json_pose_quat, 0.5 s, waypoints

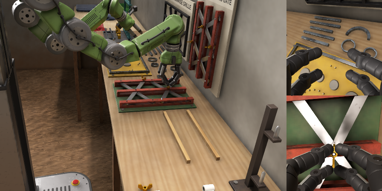R 588 -28 918, 0 0 -100, 99 -14 0, 1, tips 18 -8 146, 18 9 146, -18 7 146, -18 -10 146. L 532 362 1041, 62 45 -64, 32 -89 -31, 36, tips 18 26 147, 18 -26 147, -18 -26 147, -18 26 146. Base. Camera 131 -1098 1447, 27 84 -46, 96 -28 5
{"right": {"position": [0.588, -0.028, 0.918], "rotation": [0.001, -0.754, -0.657, 0.000], "gripper": 0.001, "thumb": [0.018, -0.008, 0.146], "index": [0.018, 0.009, 0.146], "middle": [-0.018, 0.007, 0.146], "ring": [-0.018, -0.010, 0.146]}, "left": {"position": [0.532, 0.362, 1.041], "rotation": [0.211, -0.902, -0.094, -0.366], "gripper": 0.036, "thumb": [0.018, 0.026, 0.147], "index": [0.018, -0.026, 0.147], "middle": [-0.018, -0.026, 0.147], "ring": [-0.018, 0.026, 0.146]}, "base": [0.000, 0.000, 0.000]}

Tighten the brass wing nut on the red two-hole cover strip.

{"right": {"position": [0.587, -0.029, 0.923], "rotation": [0.000, -0.630, -0.776, 0.001], "gripper": 0.031, "thumb": [0.018, -0.023, 0.146], "index": [0.018, 0.024, 0.147], "middle": [-0.018, 0.023, 0.147], "ring": [-0.018, -0.024, 0.146]}, "left": {"position": [0.532, 0.362, 1.040], "rotation": [0.211, -0.902, -0.093, -0.366], "ring": [-0.018, 0.026, 0.147]}}
